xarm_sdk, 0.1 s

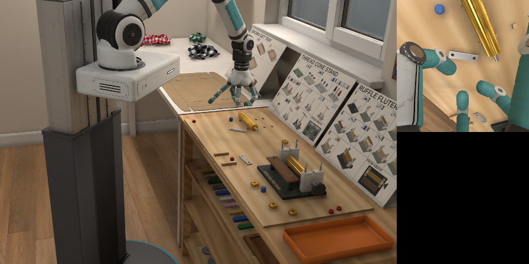R 297 504 119, 1 -1 -100, 72 -69 1, 38, tips 0 -27 133, 111 -36 131, 16 22 133, -16 22 133, -113 -36 129. Base. Camera 838 -1255 792, -35 85 -40, 92 39 3
arm.set_servo_cartesian([296.7, 504.3, 118.9, 179.2, 0.0, 46.4])
arm.set_gripper_position(206)
arm.move_thumb(0.0, -27.2, 132.5)
arm.move_index(110.9, -35.6, 131.1)
arm.move_middle(16.0, 21.9, 132.7)
arm.move_ring(-16.4, 21.8, 132.9)
arm.move_little(-113.3, -36.4, 128.6)
base.move(0.0, 0.0, 0.0)

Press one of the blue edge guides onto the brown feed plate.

arm.set_servo_cartesian([262.9, 548.6, 82.7, 180.0, -0.3, 36.4])
arm.set_gripper_position(209)
arm.move_thumb(0.0, -27.1, 132.6)
arm.move_index(114.2, -36.6, 127.7)
arm.move_middle(16.5, 22.4, 132.7)
arm.move_ring(-16.5, 21.8, 132.8)
arm.move_little(-113.1, -36.9, 128.8)
base.move(0.1, -0.1, 0.0)
